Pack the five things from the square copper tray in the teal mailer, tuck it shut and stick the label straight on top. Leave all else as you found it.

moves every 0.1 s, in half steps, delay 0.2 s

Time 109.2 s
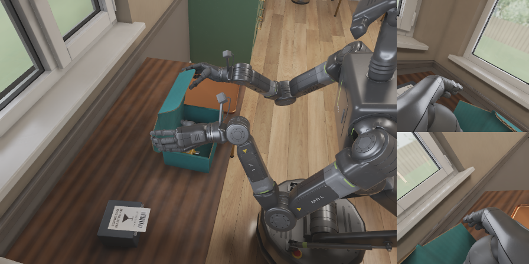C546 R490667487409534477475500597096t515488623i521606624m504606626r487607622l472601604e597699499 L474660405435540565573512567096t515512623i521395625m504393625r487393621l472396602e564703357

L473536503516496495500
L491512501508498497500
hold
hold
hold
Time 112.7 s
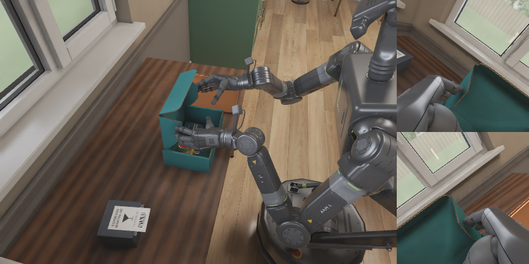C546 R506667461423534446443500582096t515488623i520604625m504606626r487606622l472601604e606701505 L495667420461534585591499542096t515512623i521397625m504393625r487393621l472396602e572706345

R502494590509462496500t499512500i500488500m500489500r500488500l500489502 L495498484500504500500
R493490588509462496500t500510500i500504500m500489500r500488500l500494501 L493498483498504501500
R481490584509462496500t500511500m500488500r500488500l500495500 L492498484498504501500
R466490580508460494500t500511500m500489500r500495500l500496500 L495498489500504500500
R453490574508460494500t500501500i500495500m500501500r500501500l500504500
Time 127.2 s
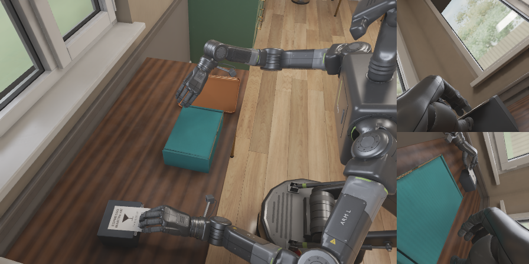C546 R489679466450586508473493404034t515522624i521571626m504572626r488572622l472574609e581666516 L458698350410542509542591497005t516465625i522446627m504445626r488447622l472444609e568667300

Li500503499m500502499l500502500
Lt501493497i500506498m500504498r500502499l501505500
Lt501488495i500509497m500506497r500503498
Lt501485494i499510496m500507497r501504498
L501500502499500498500l500501500
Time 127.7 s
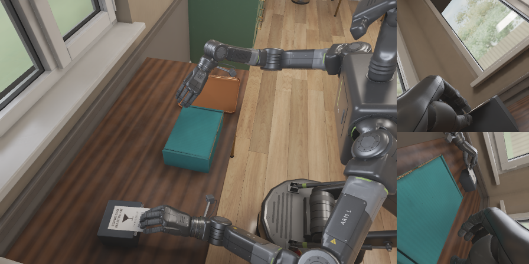C546 R488679466450586508473493404034t515522624i521571626m504572626r488572622l472574609e581666516 L458698350410542509542591496000t515462625i521447626m504446626r487448622l472449609e568667300

Lm501506497r501502499
L503500501r500502499
L503498501
L506492501
L506486501
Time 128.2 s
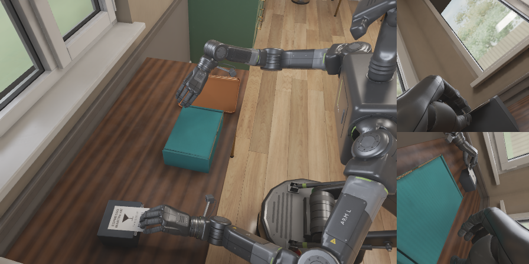C546 R488679466450586508473493404034t515522624i521571626m504572626r488572622l472574609e581666516 L458697350410542509542591496000t515460624i521448626m504447626r488449622l472451609e568667300

L508482502500500500500
L514474500
L519462500
L521450498
L525438498e513460477
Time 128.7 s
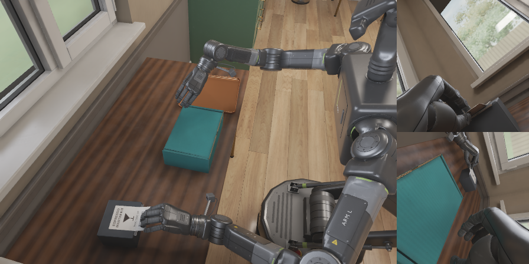C546 R488679466450586508473493404034t515522624i521571626m504572626r488572622l472574609e581666516 L460694350410543509542591496000t515459624i521448625m504448625r487449621l472451609e569664298

L531424499
L537412502
L540414517
L541426537500502500500
L539450566499504498500
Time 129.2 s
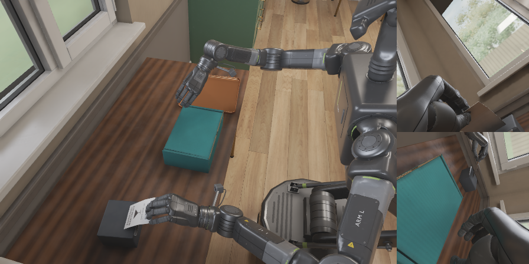C546 R488679466450586508473493404034t515522624i521571626m504572626r488572622l472574609e581666516 L467677350410543509542590496000t515459624i521448625m504448625r488450621l472451609e574654291

L536472587501506497500
L532490599501506497500
L530496600499506498500e457532536
Re499494503 L531498602499506498500t502489496i500509497e452534544
L531500602499506498500e452538551
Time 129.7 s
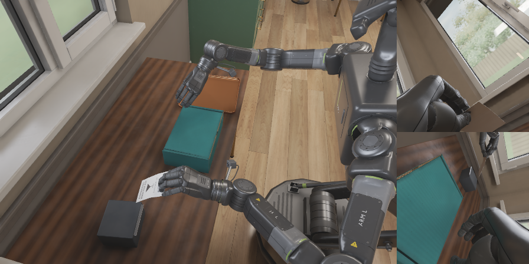C546 R488679466450586508473493404034t515522624i521571626m504572626r488572622l472574609e581666516 L476668368411544512544590494000t515459624i521448625m504448625r488450621l472451609e569657295

L530500600501506497500e453540555
L530498600499506498500e454540561
L528498601499506498500e453540567
L529500603501506497500e455538573
L530500600501506497500e458536578
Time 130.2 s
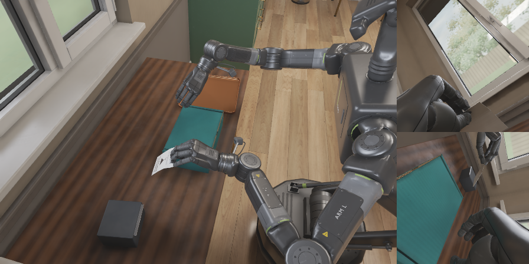C546 R488679466450586508473493404034t515522624i521571626m504572626r488572622l472574609e581665517 L483669394413546516545589492000t515459624i522448626m504448625r488450621l472451609e557667309

L530496600499506498500e461532583
L529500598498506497500e465530585
L530500600e467528589
L531500602501506497500e471526594
L529500598e476520590
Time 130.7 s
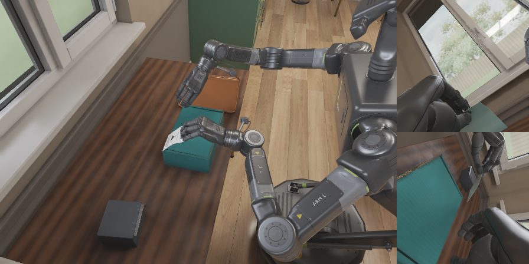C546 R488679466450586508473493404034t515522624i521571626m504572626r488572622l472574609e581665517 L490669419415549520547587489000t515459624i522448626m504448625r488450621l472451609e548675330

L526500586499504498500i498509496
L523496571499504498500
L514498543
L507498517
hold
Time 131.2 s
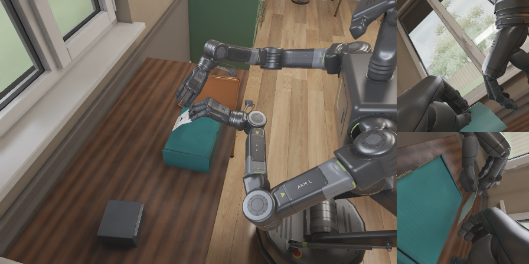C546 R489679466450586508473493404034t515522624i521571626m504572626r488572622l472574609e581665517 L496670441416550522548587487000t515459624i521448625m504448625r488450621l472451609e544679349

hold
hold
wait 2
L501498497
hold
hold
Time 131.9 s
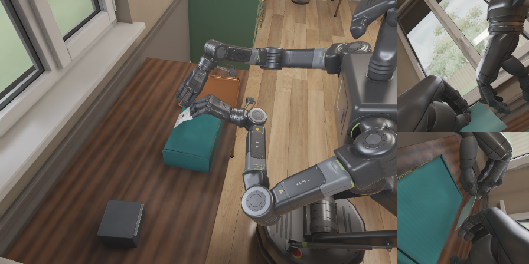C546 R489679466450586508473493404034t515522624i521571626m504572626r488572622l472574609e582665517 L496670442416550523548586487000t515459624i520448625m504448625r488450621l472451609e544679349

hold
L502516499500502500500
L501534502
L504544499e511514495
R501498494 L512538500e509512496
R500506474 L523532495
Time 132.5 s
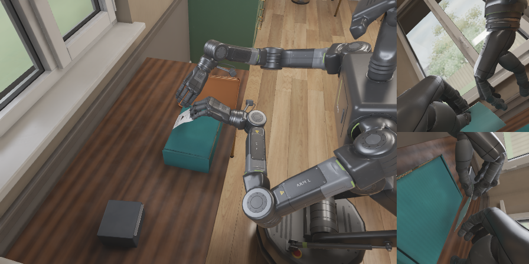C546 R489679466450586508473493404034t515522624i521571626m504572626r488572622l472574609e582665517 L496674442417550523548586486000t515459624i520448625m504448625r488450621l472451609e546681348

R496518447 L531530492
R492526422 L534530490
R489532411 L534532490
R493538421 L528534491
R498542442 L522534493e512514492
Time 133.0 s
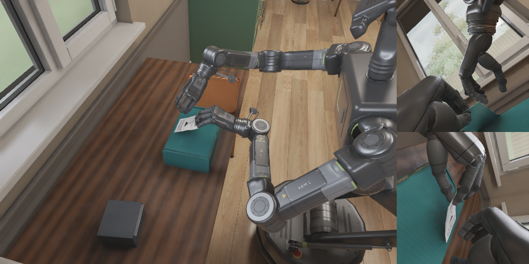C546 R487683455450586508473493404034t515522624i521571626m504572626r488572622l472574609e578667509 L502683441417550523548586486000t515459624i520448625m504448625r488450621l472451609e549686346

R503540469 L512522497
R506536487
R506520498 L503498501
hold
hold
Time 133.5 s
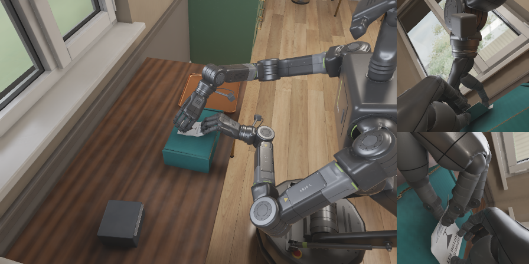C546 R487692444449586508473493404035t513522624i521571626m504572626r488572622l472574609e577672505 L506689439417550523548587486000t515459624i520448625m504448625r488450621l472451609e551688345

Rt503501501
Ri501500500
Rt504501501 Lt501495498i500505498m500502499
Ri501500499 Lt500499500i500501500m500501500
Rt505501500 L503498501t500501500i500499500m500499500r500499500l500499500
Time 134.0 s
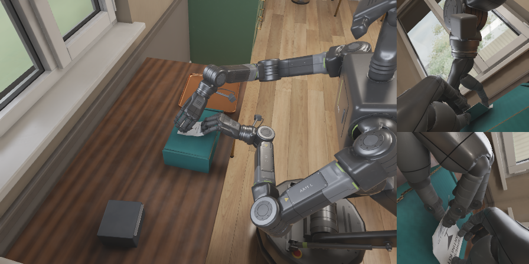C546 R487692444449586508473493404035t513522625i520571626m504572626r488572622l472574609e577672505 L506689439417550523548586486000t515459624i520448625m504448625r488450621l472451609e551688345

L504498499t500501500i500498500m500498500r500498500l500498500
Rt506501500 Lt500502500i500497500m500497500r500497500l500497500
Rt507501500i501500500 Lt500503500i500497500m500497500r500496500l500496500
Lt500509500i500492500m500492500r500491500l500490500
Rt507501500i501500501 L503496498t501510500r500490501l500487500
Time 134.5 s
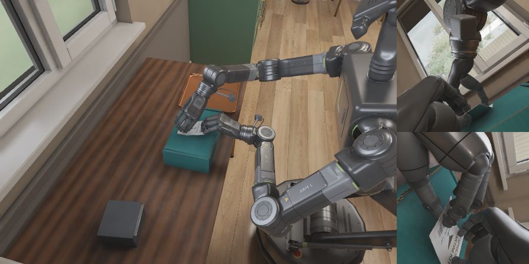C546 R487692444449586508473493404035t513522624i521571625m504572626r488572622l472574609e577672505 L506689439417550523548586486001t515462624i521445626m504445626r488448621l472449609e551688345

Rt507501500i500500501 Lt501509500l500491500
Rt508501500 L506496498l500495500
L509496499
Rt508502500
L509496499t499500500
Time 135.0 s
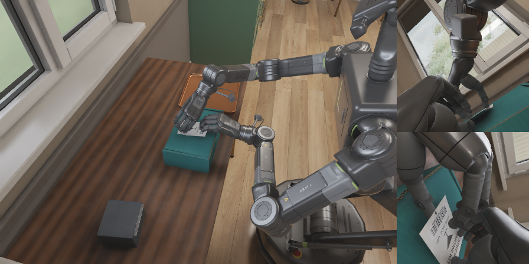C546 R487692444449586508473493404035t514522624i521571625m504572626r488572622l472574609e577672505 L506689439417550523548587486020t516473624i521438626m504438625r488438622l472436609e551688345

L509496499
L509498499t499499500
Rt509502500 L508498497t500497500
Lt500496500
L503498498
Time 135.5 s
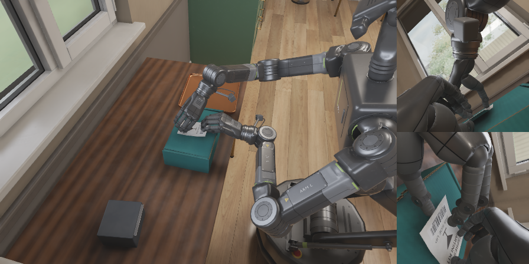C546 R487692444449586508473493404035t514522624i521571626m504572626r488572622l472574609e577672505 L508689439417550523548587486020t515473624i521438626m504438625r488438622l472435609e552689345

Ri499500500 L506498498
L509498499
L512498497
Rt510502501 L516498495
L523496492
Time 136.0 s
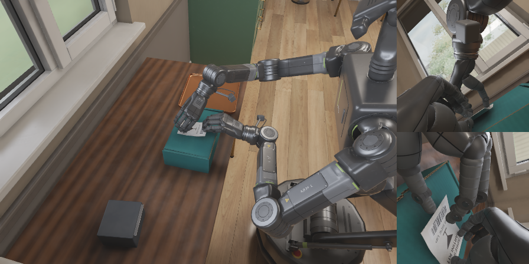C546 R487692444449586508473493404034t514522624i520571625m504572626r488572622l472574609e577672505 L509689439417550523548586486016t515469624i521438626m504438625r488438622l472435609e552689345

Ri501500500 L535494491e504504495
R504506499 L541492485e506504491
R507494500t510501500 L540488476e508502483
R523490495 L538482463500502500500e510498467
R549496487 L539476446e511490447
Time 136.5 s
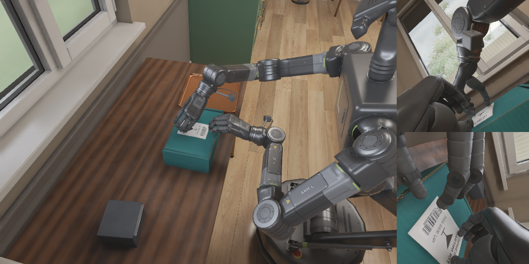C546 R487692444449586509473494404034t515523625i521571626m504572626r488572622l472574609e577671505 L516688436417550523548586486016t515469624i521438626m504438625r488438622l472435609e554690343

R555508485 L527472432500504500500e511476426
R538518492t502499500 L505472425501508497500e509456408
R517514496t501499500 L483474423501510497500e512440394
R509500499t502498500 L470474422498512497500e518428392
R524492496t503498500 L467474424498512497500e528420393
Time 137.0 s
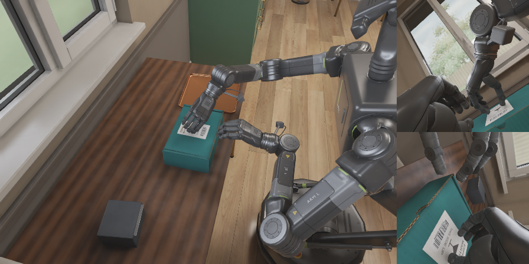C546 R495692442449586508473493404032t518524625i521571626m504572626r488572622l472574609e581674508 L522682421419551527549586484016t515469624i521438626m504438625r488438622l472435609e556682323

R548494490t503498500 L468472426499512498500e537416399
R554504488 L469472424499512498500e548412409
R538518492t497500500 L468472423499512498500e557410412
R514512500t496500500 L471476431499510498500
R503496505 L474482443499508498500
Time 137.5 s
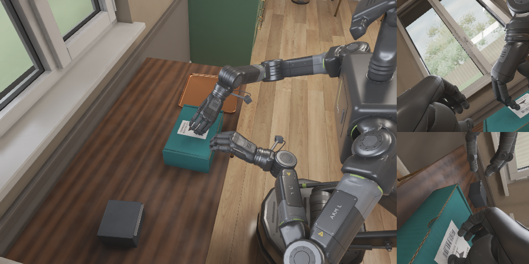C546 R504692439449586508473493404034t518522624i521571626m504572626r488572622l472574609e584677511 L513676402423553535548585478016t515469624i521438626m504438625r488438622l472435609e566661298

R504488517 L483488463
R508490533 L492492484499502498500
R511502536
R509516525
R502510511
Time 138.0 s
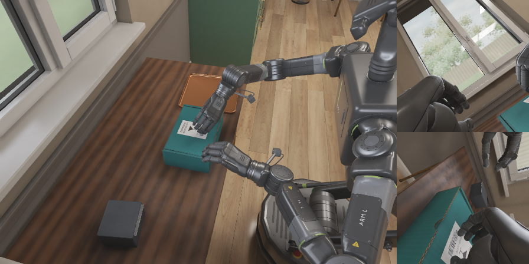C546 R505691443450586508473493404035t515522624i521572626m504572626r488572622l472574609e586676515 L508673391426555538549584475016t515469624i521438626m504438625r488438622l472435609e574652291

R496494505
R477488508
R452490515i500499500
R451502516
R471514510
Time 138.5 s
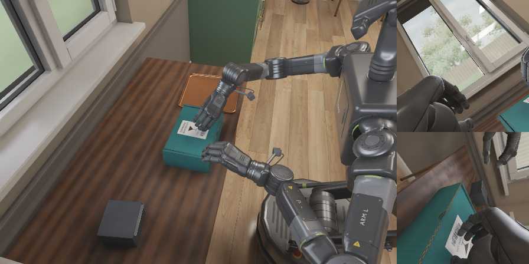C546 R503691446450586508473493404034t515523624i521572626m504572626r488572622l472574609e585675514 L508673391426555538549584475016t515469624i521438626m504438625r488438622l472435609e574652291

R489508505
R493494504 L503498501
R477488508
R451490516
R449498514
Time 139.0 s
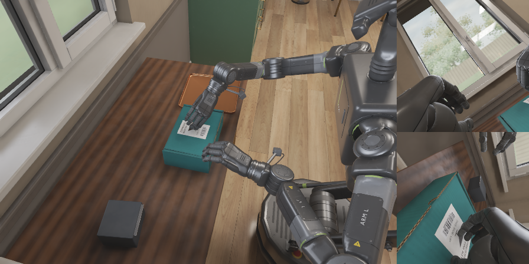C546 R496692448450586508473493404034t515522624i521571626m504572626r488572622l472574609e582674512 L509673391426555538549584475016t515469624i521438626m504438625r488438622l472435609e574652291

R469510511
R491512504
R501510504500500500500
hold
hold
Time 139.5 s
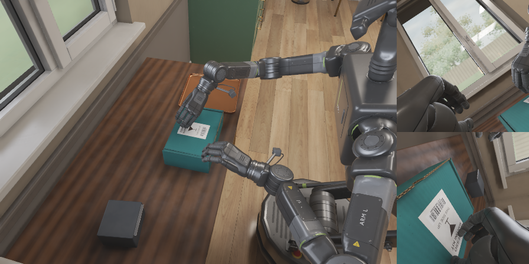C546 R488692450450586508473493404034t514523624i521571625m504572626r488572622l472574609e579672509 L509673391426555538549584475016t515469624i521438626m504438625r488438622l472435609e574652291

hold
Rt501499500
hold
hold
L501498504
Rt502499501
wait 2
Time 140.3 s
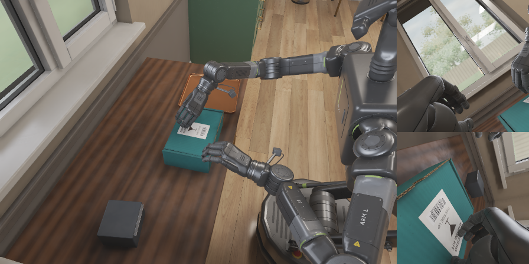C546 R488692450450586507473493404034t514522624i521571625m504572626r488572622l472574609e579672509 L509673392426555538549584475016t515469624i521438626m504438625r488438622l472435609e573652291

Rt502499500
R502504503t502496500i500503500m500502500r500502500l500502500
R503480505t502490500i500509500m500507500r500508500l500508500
R509450513t503482500i500517500m500513500r500513500l500512500
R525428534t501481500i500517500m500516500r500515500l500515499
R543426558t499484500i500516500m500517500r500517500l500514497
R556440578l500509497 L504496502
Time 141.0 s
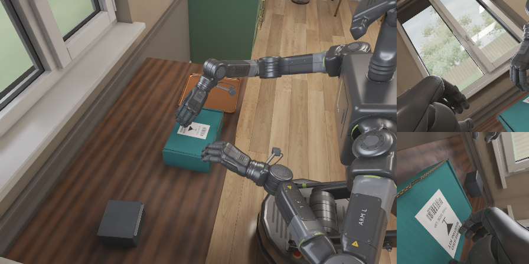C546 R488686452450586508473493404059t517510625i521584626m504582626r487582622l472585610e579669511 L508673392426555538549584475016t515469624i521438626m504438625r488438622l472435609e573652291

R561454585l500505498e551482570
R563462588
R562464586
R555468579
R546474566
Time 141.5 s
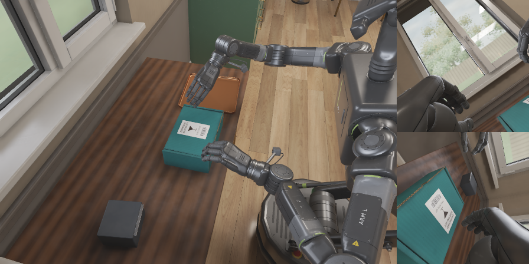C546 R502673471450586508473493404084t515497625i521597626m504596626r487596622l472597606e592664528 L508673392426555538549584475016t515469624i521438626m504438625r488438622l472435609e573652291

R528484539
hold
hold
hold
hold
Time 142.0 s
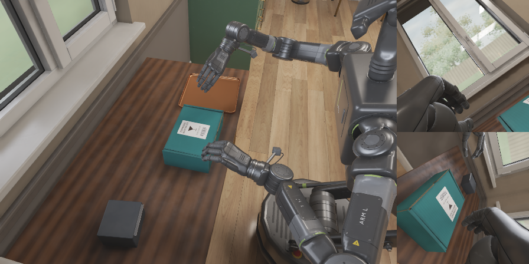C546 R510669482450586508473493404084t515497625i521597626m504596626r487596622l472597606e598663533 L508673392426555538549584475016t515469624i521438626m504438625r488438622l472435609e573652291

L500494493t500505500i500495500m500495500r500494500l500495500
L498492487t500511500i500489500m500489500r500489500l500490500
L497490481t500515500i500484500m500485500r500486500l500487500
L497490481t500517500i500483500m500483500r500484500l500483500
L497490481t500517500i500483500m500483500r500483500l501485500
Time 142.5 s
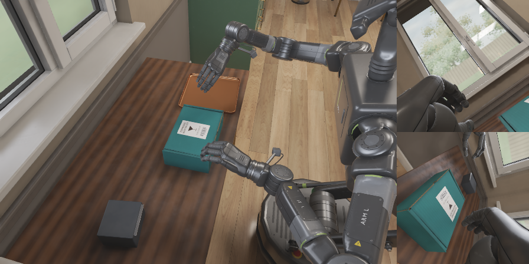C546 R510669482450586508473493404084t515497625i521597626m504596626r487596622l472597606e598663533 L508672390426555538549584475031t515476625i521430626m504430626r488429622l472428610e575651290

L497490481t500518500i500483500m500483500r500482500l501486498
L497490481t500513500i500488500m500487500r500487500l501491497
L497490481l500493497
L497492481l499495498
L496492483
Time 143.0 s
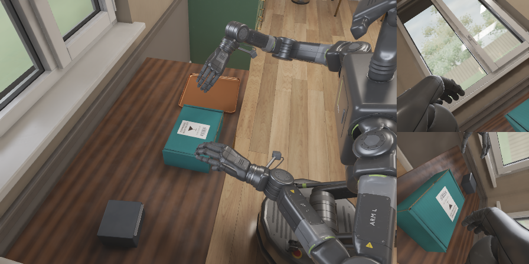C546 R510669482450586508473493404084t515497625i521597626m504596626r487596622l472597606e598663533 L507670385426555538549584475082t515501625i521405626m504405626r488404622l473407608e579646287

L498494489
hold
hold
hold
hold
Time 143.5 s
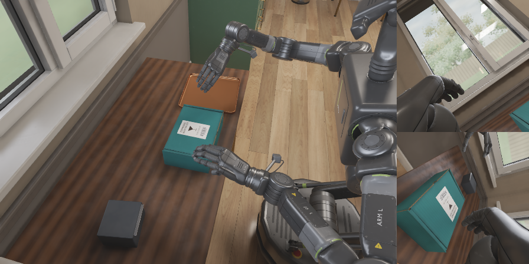C546 R510669482450586508473493404084t515497625i521597626m504596626r487596622l472597606e598663533 L506669382426555538549584475084t515503625i521404626m504403626r488403622l472403606e581645286

hold
L504498499
hold
hold
hold
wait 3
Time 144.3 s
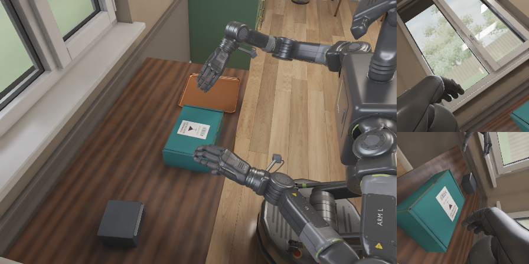C546 R510669482450586508473493404084t515497625i521597626m504596626r487596622l472597606e598663533 L506669382426555538549584475084t515503625i521404626m504403626r488403622l472403606e582644286

hold
hold
hold
hold
hold
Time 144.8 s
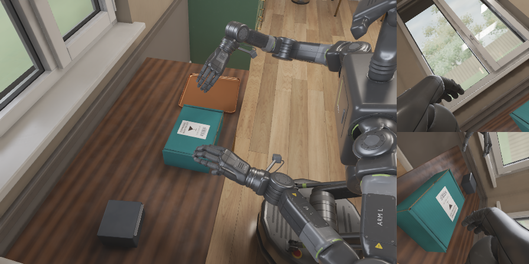C546 R510669482450586508473493404084t515497625i521597626m504596626r487596622l472597606e598663533 L506669382426555538549584475084t515503625i521404626m504403626r488403622l472403606e582644286

done
